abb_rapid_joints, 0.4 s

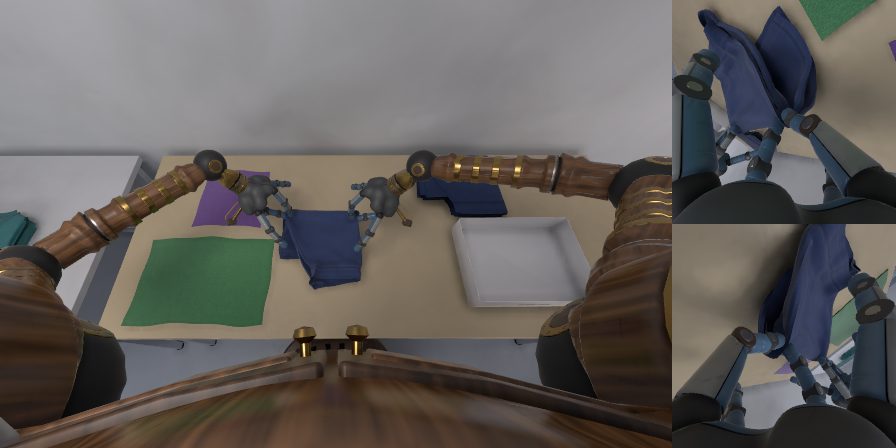R joints 55 74 -120 109 93 -42 -42, 541 -82 915, -7 58 -81, 6 82 57, 0, tips 0 -11 175, 116 0 177, 0 9 175, -129 0 171. L joints 67 60 -108 104 88 -63 -54, 562 152 914, -7 -58 -81, -5 81 -58, 0, tips 0 8 182, 116 0 177, 0 -11 183, -128 0 172. Torso joints 480. Base. Camera 101 -2 1705, 47 -1 -88, -3 -100 0
T_ROB_R: MoveAbsJ [54.5,74.0,-119.8,108.6,92.6,-41.6,-41.9], vmax, fine, tool0;
T_ROB_R: g_MoveTo 0.5;
T_ROB_R: Set_thumb [0.0,-11.4,175.5];
T_ROB_R: Set_index [115.9,0.0,177.0];
T_ROB_R: Set_middle [0.0,8.7,174.8];
T_ROB_R: Set_ring [-129.0,-0.1,171.1];
T_ROB_L: MoveAbsJ [67.1,59.8,-107.8,104.4,87.6,-62.8,-54.2], vmax, fine, tool0;
T_ROB_L: g_MoveTo 0.0;
T_ROB_L: Set_thumb [0.0,8.2,181.9];
T_ROB_L: Set_index [115.6,0.1,177.0];
T_ROB_L: Set_middle [0.0,-10.8,183.1];
T_ROB_L: Set_ring [-128.2,0.0,171.6];
Set_torso [480.3];
Set_base [0.0,0.0,0.0];

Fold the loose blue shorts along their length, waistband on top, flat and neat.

T_ROB_R: MoveAbsJ [54.2,73.2,-119.7,107.1,92.9,-41.8,-43.0], vmax, fine, tool0;
T_ROB_R: g_MoveTo 0.0;
T_ROB_R: Set_thumb [0.0,10.5,160.3];
T_ROB_R: Set_index [115.7,0.0,177.0];
T_ROB_R: Set_middle [0.0,-23.3,148.7];
T_ROB_R: Set_ring [-129.7,-0.1,170.5];
T_ROB_L: MoveAbsJ [66.6,59.2,-107.7,103.0,87.4,-62.6,-55.0], vmax, fine, tool0;
T_ROB_L: Set_thumb [0.0,-28.3,155.6];
T_ROB_L: Set_index [116.3,0.1,176.7];
T_ROB_L: Set_middle [0.0,40.1,142.0];
T_ROB_L: Set_ring [-127.8,0.0,171.8];
Set_base [0.1,0.0,0.0];
